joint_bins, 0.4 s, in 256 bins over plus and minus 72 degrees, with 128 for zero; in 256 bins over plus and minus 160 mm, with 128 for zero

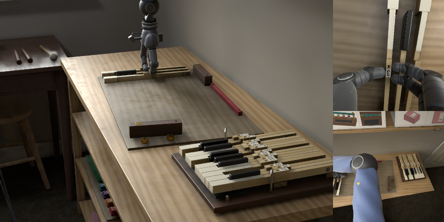R joints 98 4 -112 81 -70 11 82, 806 133 37, 0 0 -100, 9 100 0, 15, tips 0 -19 159, 15 18 160, -15 18 160. Torso joints 678. Base. Camera 173 -1884 714, 30 88 -37, 94 -33 -1

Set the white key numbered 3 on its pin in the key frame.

128 128 128 128 128 128 128 0 128 134 128 128 122 128 128 122 128 128 128 128 128
